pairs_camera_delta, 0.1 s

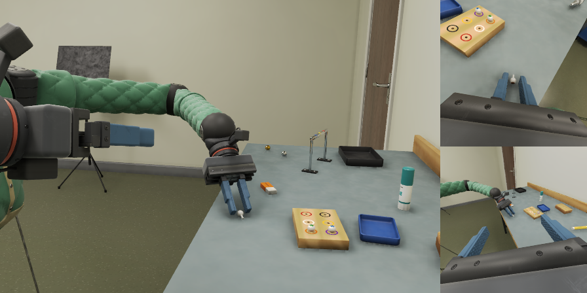R -137 -10 481, 51 3 86, 86 -1 -51, 110. L 41 133 865, 23 82 -53, -95 7 -31, 23. Camera 359, 0 -97 -25

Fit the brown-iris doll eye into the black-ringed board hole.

R: position x=+0 y=+0 z=+0 rotation rx=+0.0 ry=+0.0 rz=+0.0 | L: position x=+1 y=+0 z=+0 grip=-14
